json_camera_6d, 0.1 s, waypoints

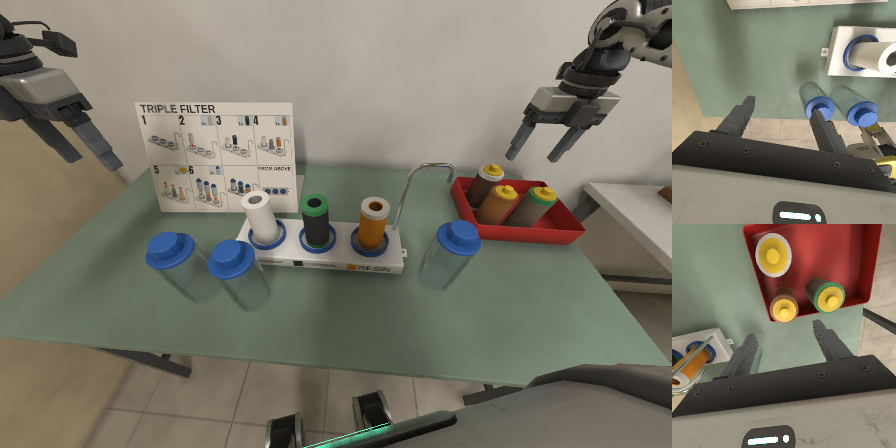R 420 -148 477, -1 67 74, 100 6 -5, 78. L -400 -108 364, 0 67 74, 96 20 -18, 77. Base. Head -12 48. Camera 490, 0 -67 -74
{"right": {"position": [0.420, -0.148, 0.477], "rotation": [0.081, -0.735, 0.673, 0.997, 0.065, -0.049], "gripper": 0.078}, "left": {"position": [-0.400, -0.108, 0.364], "rotation": [0.270, -0.712, 0.648, 0.963, 0.201, -0.181], "gripper": 0.077}, "base": [0.000, 0.000, 0.000], "head": [-0.210, 0.836]}

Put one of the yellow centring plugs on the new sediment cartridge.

{"right": {"position": [0.420, -0.120, 0.509], "rotation": [0.081, -0.739, 0.668, 0.997, 0.061, -0.054], "gripper": 0.078}, "left": {"position": [-0.400, -0.107, 0.365], "rotation": [0.270, -0.717, 0.642, 0.963, 0.202, -0.179], "gripper": 0.077}, "base": [0.000, 0.000, -0.001], "head": [-0.205, 0.826]}
